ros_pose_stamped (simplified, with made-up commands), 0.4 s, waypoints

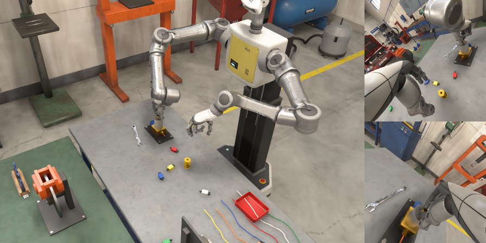R 601 -106 121, 0 0 -100, 0 -100 0, 0, tips 18 39 122, 19 62 123, 7 49 68, -12 47 60. L 571 225 234, 0 0 -100, -87 50 0, 65, tips 12 -10 134, 26 -91 135, 6 -91 135, -11 -43 72. Base. Camera 1364 1168 1299, -46 -63 -63, -82 57 3
right_pose: {position: {x: 0.6012, y: -0.1064, z: 0.1212}, orientation: {x: -1.000, y: 0.000, z: 0.002, w: 0.002}}
right_gripper: {position: 0.0001}
right_thumb: {thumb_x: 0.0178, thumb_y: 0.0391, thumb_z: 0.1219}
right_index: {index_x: 0.0189, index_y: 0.0622, index_z: 0.1232}
right_middle: {middle_x: 0.0071, middle_y: 0.0488, middle_z: 0.0676}
right_ring: {ring_x: -0.0116, ring_y: 0.0470, ring_z: 0.0602}
left_pose: {position: {x: 0.5708, y: 0.2253, z: 0.2336}, orientation: {x: 0.500, y: -0.866, z: -0.001, w: 0.000}}
left_gripper: {position: 0.0649}
left_thumb: {thumb_x: 0.0120, thumb_y: -0.0103, thumb_z: 0.1339}
left_index: {index_x: 0.0256, index_y: -0.0913, index_z: 0.1352}
left_middle: {middle_x: 0.0063, middle_y: -0.0914, middle_z: 0.1352}
left_ring: {ring_x: -0.0106, ring_y: -0.0434, ring_z: 0.0717}
base: {forward: 0.0000, left: 0.0000, turn_left: 0.000}

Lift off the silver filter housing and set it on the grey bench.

right_pose: {position: {x: 0.6019, y: -0.1092, z: 0.1216}, orientation: {x: -0.902, y: -0.431, z: 0.003, w: 0.000}}
right_gripper: {position: 0.0007}
right_thumb: {thumb_x: 0.0219, thumb_y: 0.0673, thumb_z: 0.1068}
right_index: {index_x: 0.0251, index_y: 0.0363, index_z: 0.1061}
right_middle: {middle_x: 0.0071, middle_y: 0.0480, middle_z: 0.0682}
right_ring: {ring_x: -0.0116, ring_y: 0.0471, ring_z: 0.0602}
left_pose: {position: {x: 0.5707, y: 0.2241, z: 0.2339}, orientation: {x: 0.500, y: -0.866, z: -0.002, w: 0.000}}
left_thumb: {thumb_x: 0.0121, thumb_y: -0.0099, thumb_z: 0.1339}
left_index: {index_x: 0.0256, index_y: -0.0918, index_z: 0.1352}
left_middle: {middle_x: 0.0063, middle_y: -0.0916, middle_z: 0.1353}
left_ring: {ring_x: -0.0106, ring_y: -0.0441, ring_z: 0.0712}
base: {forward: 0.0003, left: 0.0000, turn_left: 0.000}
